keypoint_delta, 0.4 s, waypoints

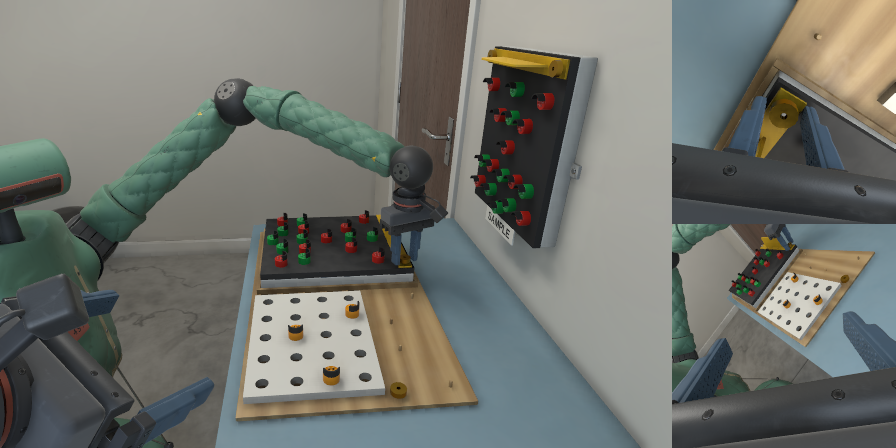R -156 251 304, 34 40 85, 78 37 -49, 110. L 157 488 902, 0 100 0, -91 0 -42, 36. Base. Camera 561, 0 41 91, 100 -1 0

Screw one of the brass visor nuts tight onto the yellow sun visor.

R500500501501500500501500500 L500500501511500510489501490 B500500500
